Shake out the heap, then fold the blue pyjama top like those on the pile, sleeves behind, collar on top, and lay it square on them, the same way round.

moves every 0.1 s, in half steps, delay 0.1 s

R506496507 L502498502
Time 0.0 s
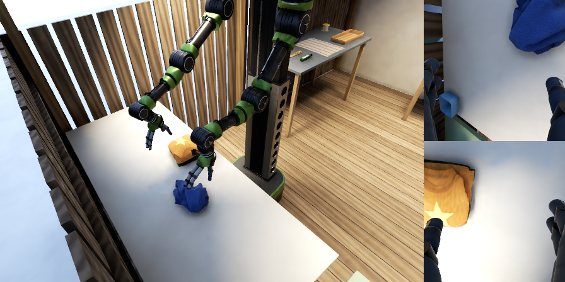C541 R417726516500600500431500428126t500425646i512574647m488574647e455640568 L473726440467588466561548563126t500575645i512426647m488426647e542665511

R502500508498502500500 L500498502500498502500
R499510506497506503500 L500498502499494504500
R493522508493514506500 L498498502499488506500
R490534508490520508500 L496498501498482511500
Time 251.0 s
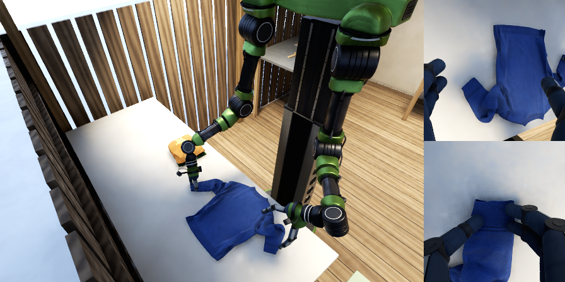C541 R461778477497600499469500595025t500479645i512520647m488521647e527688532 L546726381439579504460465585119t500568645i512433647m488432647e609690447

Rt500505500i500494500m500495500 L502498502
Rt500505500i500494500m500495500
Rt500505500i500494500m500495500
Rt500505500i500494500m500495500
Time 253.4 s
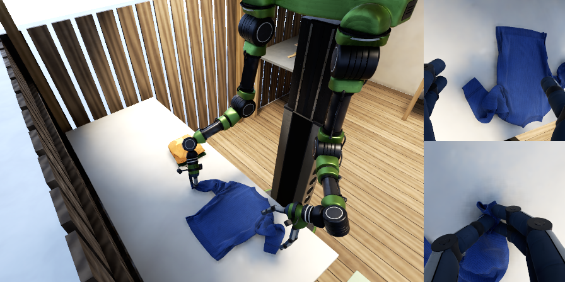C541 R461772477493600497468500595000t500492646i512505648m488505647e531689534 L546726379440580503456464582119t500568645i512433647m488432647e609690447

R517414486493492516500 L507496486505482497500
R519414484493492516500 L507496486505482497500
R521416483493492516500 L507496486505482495500
R522418481493490516500 L507496486505482495500
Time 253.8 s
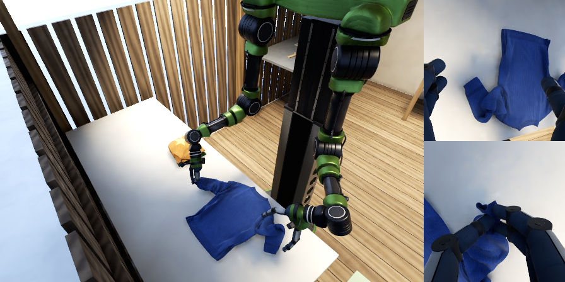C541 R464759474484599493464500593000t500492646i512505648m488505647e538690537 L547725377441581500448462577119t500568645i512433647m488432647e609690447

R522418479491488516500 L507496486505484497500
R526418478491486514500 L506496489503484497500
R529416475489486515500 L506496489503484497500
R533414472488484513500 L506496490503484497500
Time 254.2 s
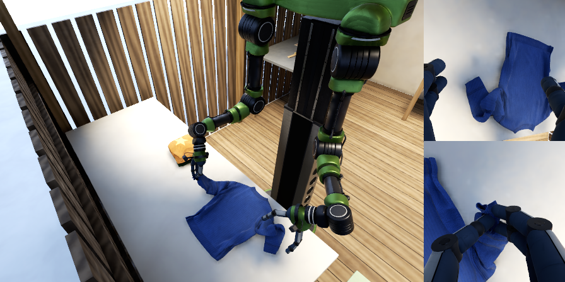C541 R467747471477597488458501591000t500492646i512505648m488505647e544690541 L548725374443582497441462571119t500568645i512433647m488432647e609690448

R536412468488484513500 L508496490504486499500
R538412465488482513500 L508496490504486499500
R541416463486482513500 L508496490504486499500
R543420460486482513500 L508496490503486497500
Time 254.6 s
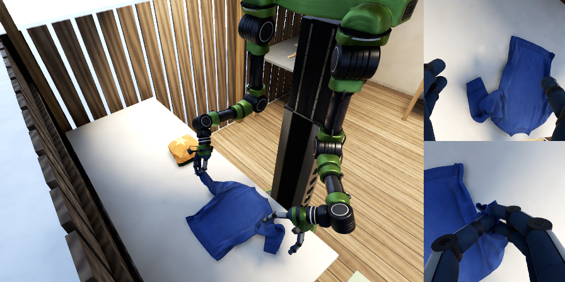C541 R472733465471594480450503587000t500492646i512505648m488505647e548690543 L549724372444583494435461565119t500568645i512433647m488432647e609690448

R546428457486484513500 L506496490503486497500
R546436455486484513500 L506496490503486497500
R548452455486484513500 L506496490504484499500
R548466455488482511500 L506496490504484499500
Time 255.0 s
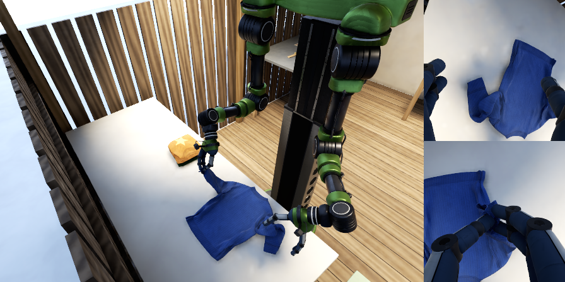C541 R479722458467590471442505581000t500492646i512505648m488505647e549689546 L550724370446584492430460559119t500568645i512433647m488432647e610690449

R549480451487482507500 L506496490506484499500
R550488446488480503500 L506494490506484499500
R551496442489478498500 L508494490506484499500
R554498437491478496500 L508494488506484499500
